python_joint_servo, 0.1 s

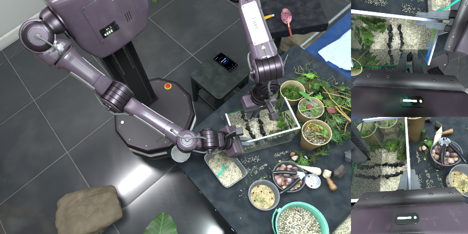R joints 39 -14 -11 35 -37 -34 -15, 642 136 130, 33 67 -67, 90 -44 0, 6. L joints 86 28 -107 60 -70 15 97, 582 202 188, -7 -14 -99, -43 -89 16, 13. Torso joints 684. Camera 857 -195 1155, -43 16 -89, 62 77 -16
right.servo_j([0.684, -0.239, -0.191, 0.612, -0.643, -0.588, -0.267])
right.gripper.move(0.006)
left.servo_j([1.494, 0.486, -1.861, 1.039, -1.230, 0.254, 1.698])
left.gripper.move(0.013)
torso.move(0.684)

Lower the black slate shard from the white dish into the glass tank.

right.servo_j([0.685, -0.239, -0.190, 0.613, -0.644, -0.589, -0.266])
right.gripper.move(0.000)
left.servo_j([1.457, 0.469, -1.864, 1.013, -1.200, 0.243, 1.694])
left.gripper.move(0.000)
